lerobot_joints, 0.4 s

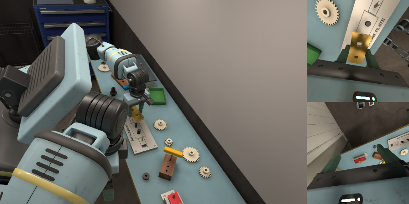R joints 4 138 69 105 -42 102 -120, 378 -210 308, 0 0 -100, 0 100 0, 110. L joints 145 41 -104 103 -73 88 -8, 508 201 89, 0 0 -100, -93 -38 0, 47. Torso joints 331. Base. Camera 390 -459 777, 22 71 -67, 98 -19 11
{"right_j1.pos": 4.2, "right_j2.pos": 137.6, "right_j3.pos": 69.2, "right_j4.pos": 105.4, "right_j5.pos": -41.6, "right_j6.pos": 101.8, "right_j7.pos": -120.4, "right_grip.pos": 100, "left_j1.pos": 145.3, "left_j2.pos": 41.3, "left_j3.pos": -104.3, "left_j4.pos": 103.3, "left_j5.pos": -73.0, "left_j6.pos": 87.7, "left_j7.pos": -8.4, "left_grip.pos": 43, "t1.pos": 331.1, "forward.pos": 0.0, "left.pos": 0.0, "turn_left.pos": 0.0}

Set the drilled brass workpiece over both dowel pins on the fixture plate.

{"right_j1.pos": 4.1, "right_j2.pos": 137.6, "right_j3.pos": 69.2, "right_j4.pos": 105.6, "right_j5.pos": -41.6, "right_j6.pos": 101.6, "right_j7.pos": -120.3, "right_grip.pos": 100, "left_j1.pos": 141.5, "left_j2.pos": 33.8, "left_j3.pos": -103.6, "left_j4.pos": 100.2, "left_j5.pos": -74.5, "left_j6.pos": 85.1, "left_j7.pos": -13.4, "left_grip.pos": 34, "t1.pos": 332.7, "forward.pos": -0.1, "left.pos": 0.1, "turn_left.pos": 0.0}
